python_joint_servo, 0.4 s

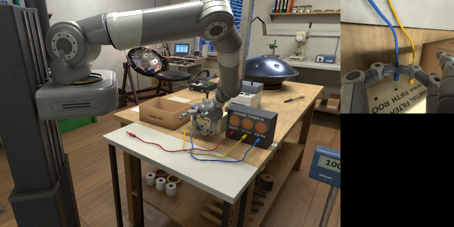R joints 17 75 44 89 -38 52 -116, 534 258 38, -32 40 -86, -53 67 52, 5, tips 0 -16 157, 30 95 176, 0 12 159, -30 96 176. Torso joints 940. Base. Camera 172 -726 522, 20 91 -36, 98 -22 0
arm.servo_j([0.290, 1.313, 0.768, 1.556, -0.662, 0.903, -2.025])
arm.gripper.move(0.005)
arm.move_thumb(0.000, -0.016, 0.157)
arm.move_index(0.030, 0.095, 0.176)
arm.move_middle(0.000, 0.012, 0.159)
arm.move_ring(-0.030, 0.096, 0.176)
torso.move(0.940)
base.move(0.000, 0.000, 0.000)

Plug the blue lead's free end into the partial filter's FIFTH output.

arm.servo_j([0.269, 1.327, 0.774, 1.513, -0.662, 0.917, -2.033])
arm.gripper.move(0.000)
arm.move_thumb(0.000, 0.001, 0.147)
arm.move_index(0.030, 0.096, 0.176)
arm.move_middle(0.000, -0.014, 0.141)
arm.move_ring(-0.030, 0.095, 0.176)
